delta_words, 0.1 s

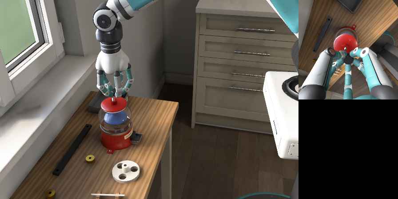R -130 590 899, 0 100 0, 82 0 -57, 23, tips 0 -20 146, 19 -6 145, 11 16 145, -11 15 145, -18 -5 145. Base. Camera 801, -2 57 82, 100 4 0

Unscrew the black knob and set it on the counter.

R right 27 near 22 cw 9 close 15t500520488i476507484m487477483r514481485l526505483 B500500500
